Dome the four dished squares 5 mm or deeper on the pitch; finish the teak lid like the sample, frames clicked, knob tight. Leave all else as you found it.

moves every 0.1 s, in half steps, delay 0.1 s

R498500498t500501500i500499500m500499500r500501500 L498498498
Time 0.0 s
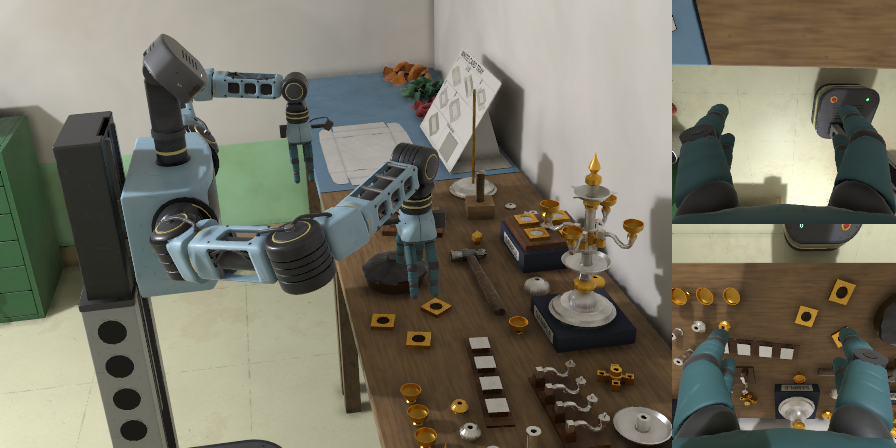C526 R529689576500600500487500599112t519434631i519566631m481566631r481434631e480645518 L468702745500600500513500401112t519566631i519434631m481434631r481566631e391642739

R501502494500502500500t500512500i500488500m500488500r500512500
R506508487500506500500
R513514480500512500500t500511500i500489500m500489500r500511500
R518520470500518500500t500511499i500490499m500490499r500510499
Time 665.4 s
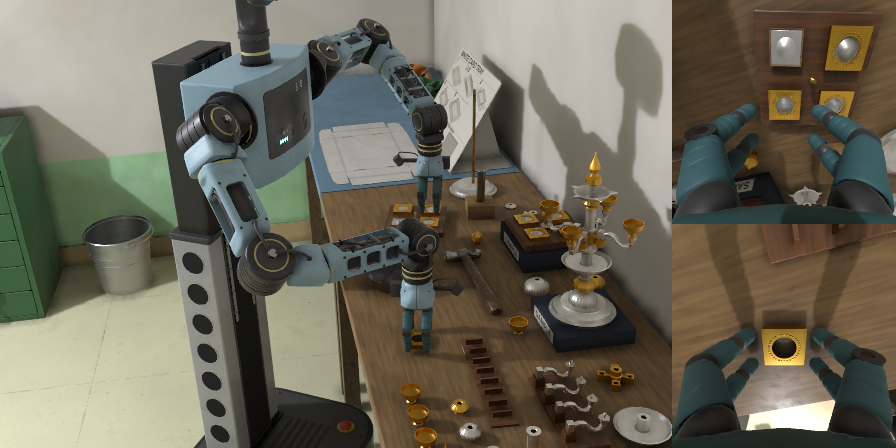C526 R530734591500600500486500401059t519462631i519538631m481538631r481462631e460671560 L549718715500600500517500598057t519537631i519463631m481463631r481536631e515628773

Rt500505500i500495500m500495500r500505500
Rt500505500i500495500m500495500r500505500
Rt500505500i500495500m500495500r500505500
Rt500505500i500495500m500495500r500505500
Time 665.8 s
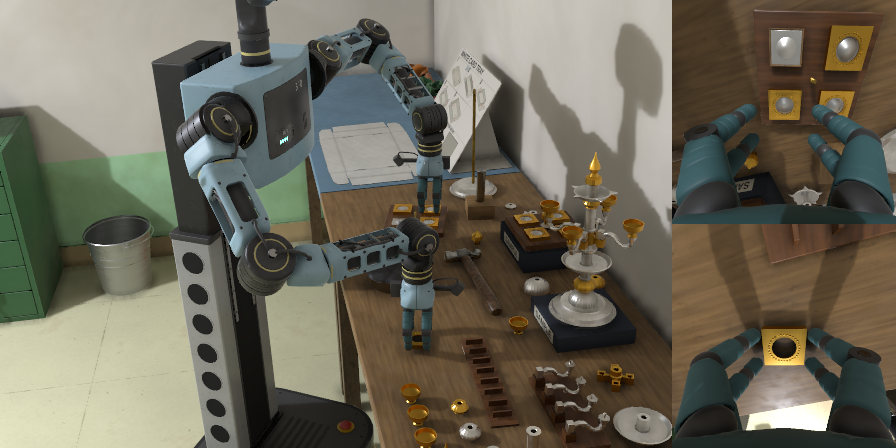C526 R530734591500600500486500401047t519469631i519532631m481532631r481468631e460671560 L549718715500600500517500598057t519537631i519463631m481463631r481536631e515628773

Rt500505500i500495500m500495500r500505500
Rt500499500i500499500m500501500r500505500
Rt500506498i500491498m500491498r500509498
hold
Rt500506499i500490498m500490498
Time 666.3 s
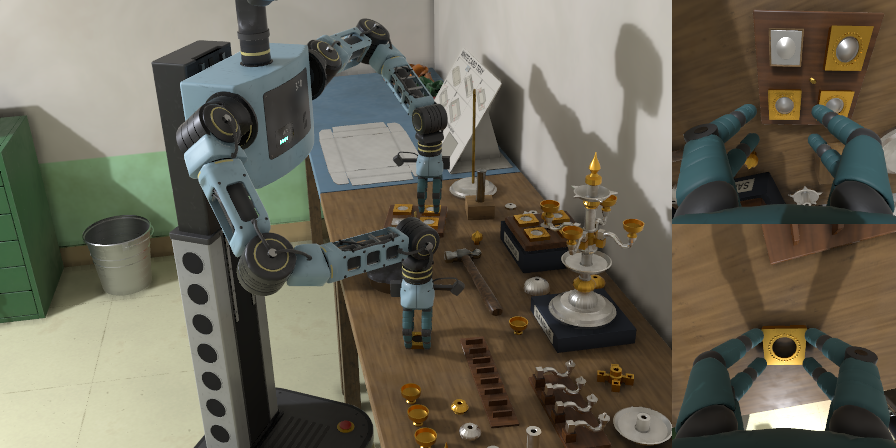C526 R530734591500600500486500401040t519472630i519529631m481529631r481472631e460671560 L549718715500600500517500598057t519537631i519463631m481463631r481536631e515628773

Ri500492499
Rt500505500i500492499m500493499r500508499
Rt500506500i500492499m500492499r500508499
Rt500506499i500491498m500491498r500509498
Rt500506499i500490498m500490498r500510498
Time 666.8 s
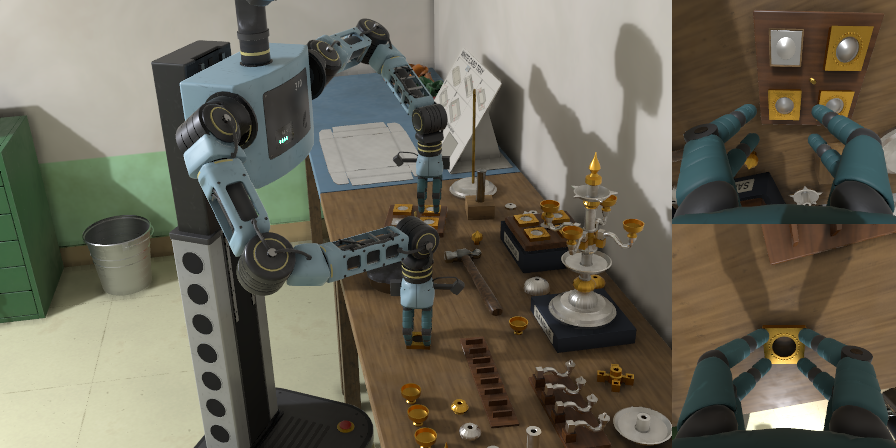C526 R530733591500600500486500401029t519477630i519523630m481523630r481478630e460671560 L549718715500600500517500598057t519537631i519463631m481463631r481536631e515628773

Rt500506498i500489497m500489497r500511497
Rt500507498i500487496m500487496r500512496 Lt500504501i500496501m500496501r500504501
Rt500508498i500486496m500486496r500514496 Lt500514502i500486502m500487502r500514502
Rt500509497i500485495m500485495r500515495 Lt500523501i500477501m500477501r500524501
Rt500510497i500483495m500483495r500516495 Lt500523499i500475499m500475499r500525499
Rt500511497i500482494m500482494r500518494 Lt500516498i500482498r500518498
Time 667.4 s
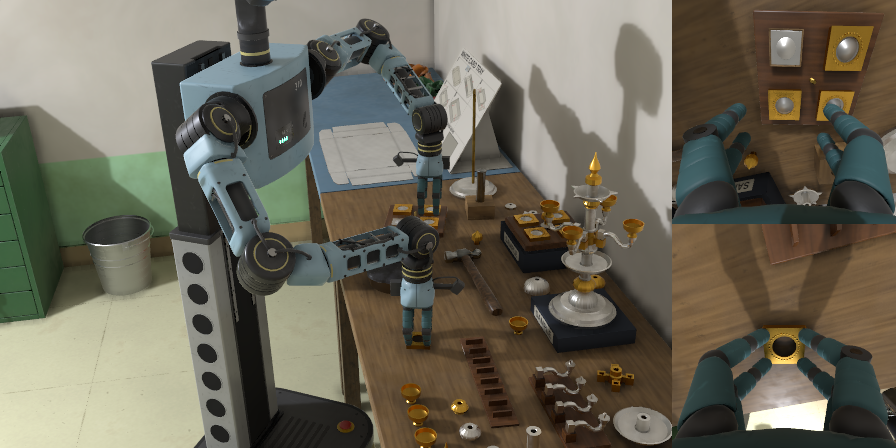C526 R530733591500600500486500401029t519478630i519523630m481523630r481478630e461671560 L549718715500600500517500598090t519554633i519448633m481448633r481552633e515628773

Rt500512496i500481493m500481493r500519493 Lt500508498m500490498
Ri500479493m500479493r500520493
Rt500513496i500478492m500478492r500521492
R498500500t500514495i500477491m500477491r500523491 L500496498500496500500t500495500i500505500m500505500r500495500
R498482500t500515494i500476490m500476490r500524490 L515484494500480498500t500488500i500511500m500511500r500489500
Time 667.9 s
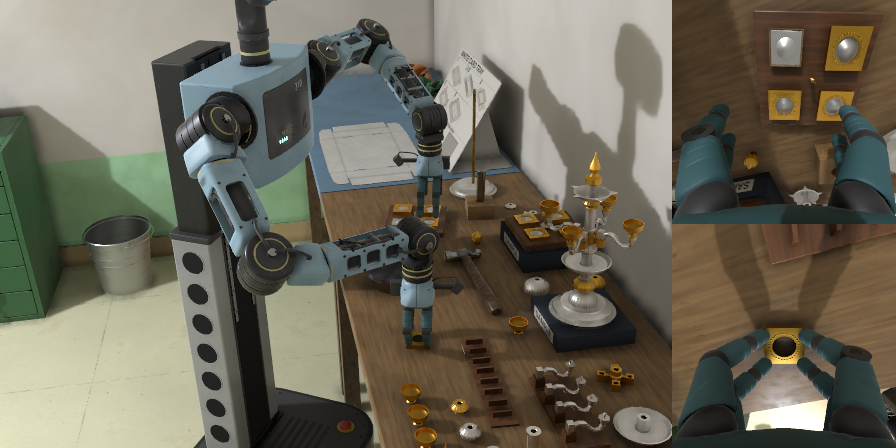C526 R530733591500600500486500401029t519478630i519523630m481523630r481478630e461671560 L549718715500600500517500598112t519566631i519435631m481435631r481565631e515628773

R498460500i500475490m500475490r500525490 L532468486501456496500t500488500i500511500m500511500r500489500
R498430498t500517494i500473489m500473489r500526489 L554450477503428494500t500489499i500510499m500510499r500490499
R496412497i500472488m500472488r500527488 L571436472503404494500t500489499i500510499m500510499r500490499
R496416499t500518493i500471487m500471487r500528487e508474483 L581426467503390494500t500488493i500510499m500510499r500489498
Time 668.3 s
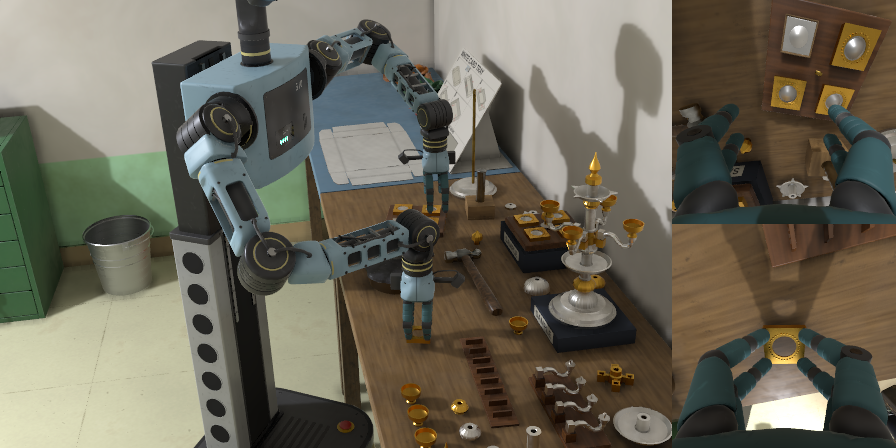C526 R530728591500600500486500401029t519478630i519523630m481523630r481478630e461670559 L554714713501600501496499600090t519552631i519446632m481446632r481554631e516629772

R498432500t500519492i500470486m500470486r500530486 L586422466501384492500t500486487i500511492m500511492r500488491
R498460500 L587424468501382492500t500483483i500513487m500513487r500485486
R498480500t500521492i500468485m500468485r500532485 L589428474499382492500t500487486i500516483m500517483r500484483
Rt500521491i500467484m500467484r500533484 L592442491499382492500t500494494i500514486m500514486r500487487
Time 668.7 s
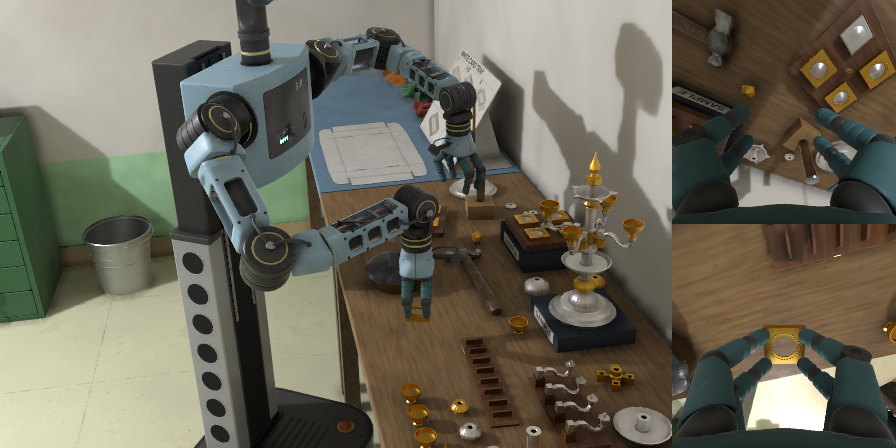C526 R530716591500600500486500401029t519478630i519523630m481523630r481478630e462666557 L569701708503600504436499577059t519534619i519460626m481459626r481539625e524632767

Rt500522491i500466483m500466483r500534483 L593460511497380492500t500497497i500505494m500505494r500495494
Rt500523490i500465482m500465482r500535482 L592486533497380492500i500504496m500503496r500497496e528510472
Ri500464481m500464481r500536481 L586508551495380493500t500498499i500502499m500502499r500498499e519506480
Rt500524489i500463480m500463480r500537480 L568536564495382493500t500493497i500511495m500511495r500489495e510508489
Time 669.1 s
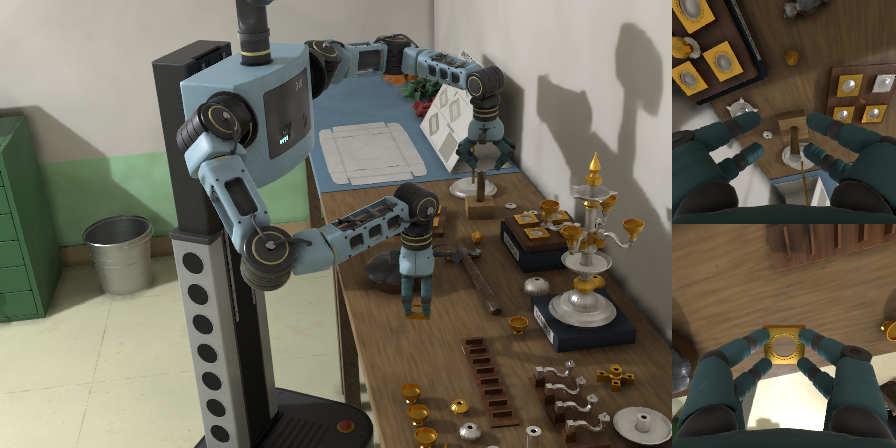C526 R530715591500600500486500401029t519478630i519523630m481523630r481478630e462666557 L585694708504600505402503517040t519527612i519471614m481471614r481528613e530635761

Rt500525489i500462479m500462479r500538479 L548558572495382493500t500498499i500503499m500503499r500497499e498510500
Rt500526488i500461478m500461478r500538478 L531576577497382493500t500495497i500508496m500508496r500492496
Ri500460477m500460477r500539477 L521586578497382495500t500504501i500496500m500496500r500505501
Rt500527487i500459476m500459476r500540476 L517590579496382497500
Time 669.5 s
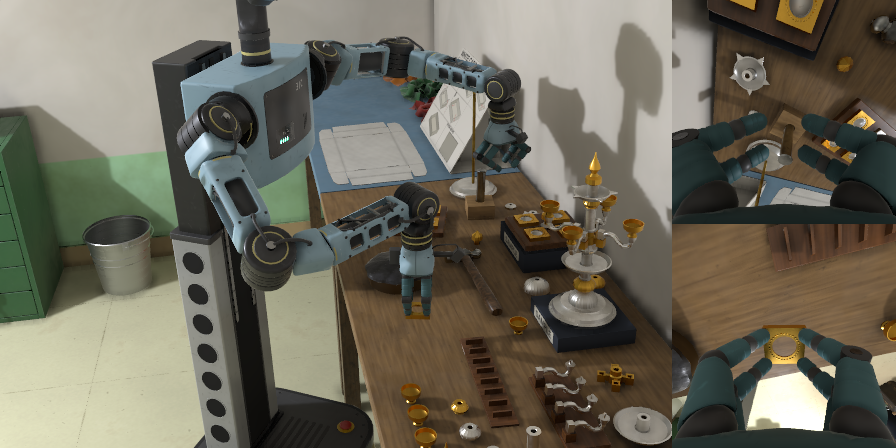C526 R530715591500600500486500401029t519478630i519523630m481523630r481478630e462666557 L595702719503600504414504450029t519523610i519478611m481478611r481522610e531637760

L517590579494382497500
L515588579494384499500
L514584575496390499500
L511570564498408500500
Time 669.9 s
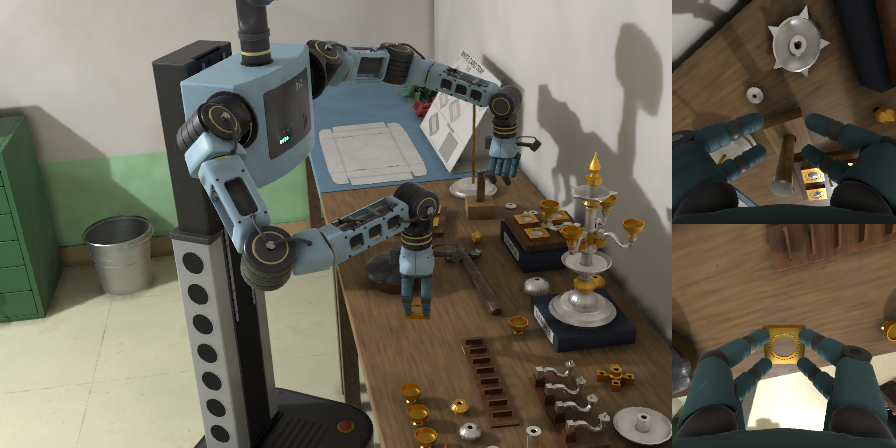C526 R530715591500600500486500401029t519478630i519523630m481523630r481478630e462666557 L599716732500600502466502406036t519526611i519474611m481474611r481526611e530640760

L507554548498430500500
L504532529498458498500
L500514514500480498500
hold
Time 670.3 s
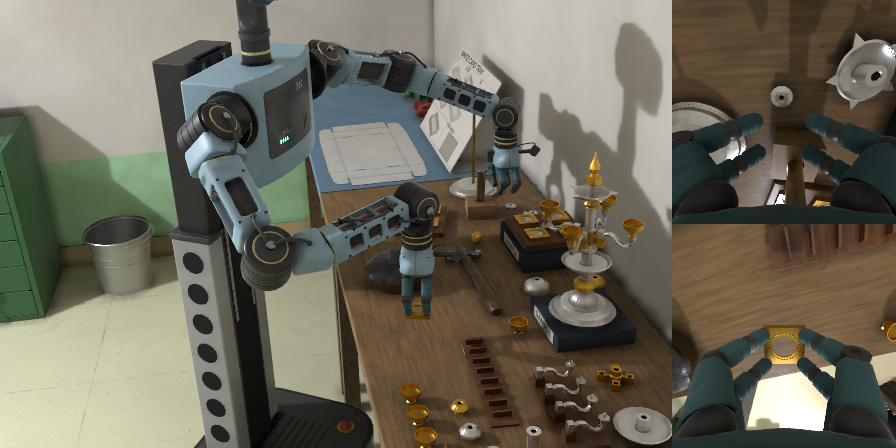C526 R530715591500600500486500401029t519478630i519523630m481523630r481478630e462666557 L601727741499600500511500401036t519526611i519474611m481474611r481526611e531645757

hold
hold
L498514500
L498528498
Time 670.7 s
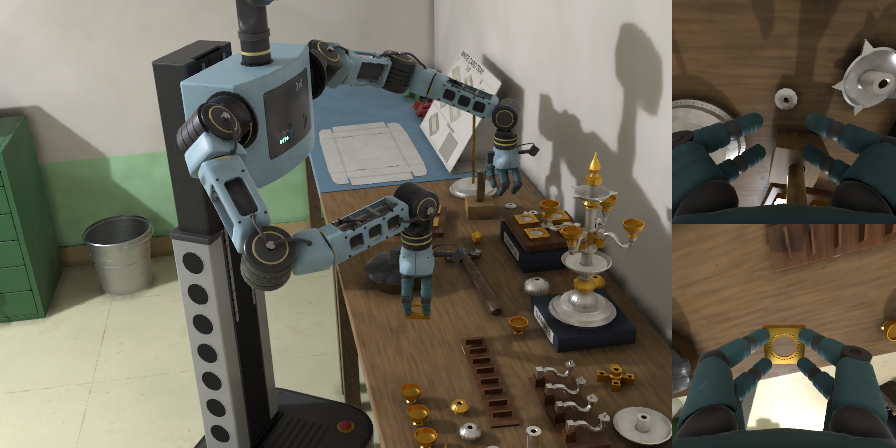C526 R530715591500600500486500401029t519478630i519523630m481523630r481478630e462666557 L601727741500600500514500401036t519526611i519474611m481474611r481526611e531645757

L499544496
L499550496e512518475
L498546498e512518475
L498536498
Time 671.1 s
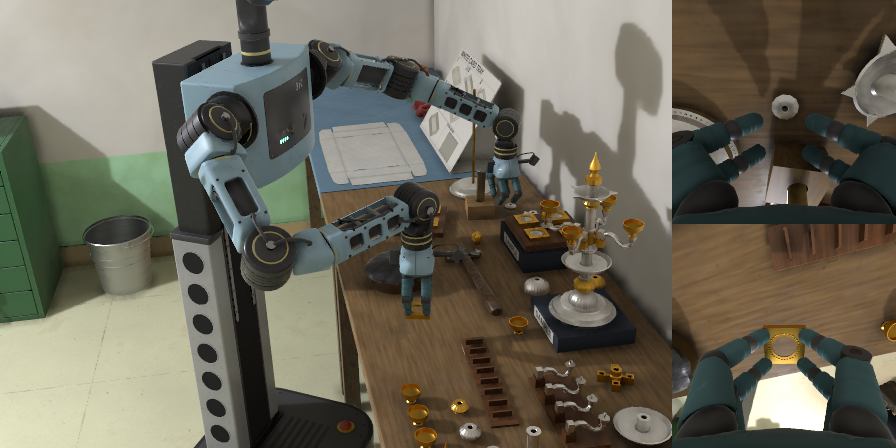C526 R530715591500600500486500401029t519478630i519523630m481523630r481478630e462666557 L601735741499600500513500401036t519526611i519474611m481474611r481526611e532648755

hold
L498508500
hold
hold
